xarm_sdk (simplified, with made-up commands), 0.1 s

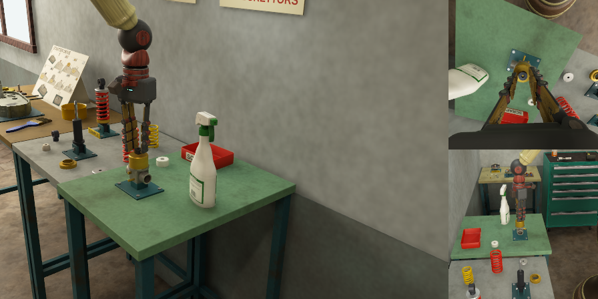R 658 -8 131, 0 0 -100, -43 90 0, 28. Camera 140 -963 539, 61 71 -36, 77 -64 5
arm.set_servo_cartesian([658.0, -7.7, 130.6, -179.8, -0.1, -154.7])
arm.set_gripper_position(180)

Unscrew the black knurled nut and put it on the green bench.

arm.set_servo_cartesian([657.9, -8.3, 131.0, -179.9, 0.1, -176.4])
